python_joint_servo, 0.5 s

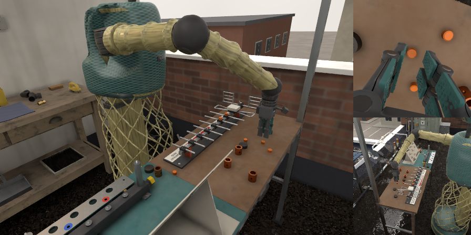R joints 97 20 55 87 -80 -58 73, 790 -22 68, 0 0 -100, -17 -98 0, 29. Torso joints 811. Base. Camera 888 -1019 616, -46 77 -44, 87 49 -5
arm.servo_j([1.698, 0.342, 0.951, 1.521, -1.396, -1.008, 1.265])
arm.gripper.move(0.029)
torso.move(0.811)
base.move(0.000, 0.000, 0.000)

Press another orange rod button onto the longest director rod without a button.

arm.servo_j([1.687, 0.333, 0.940, 1.513, -1.406, -0.990, 1.271])
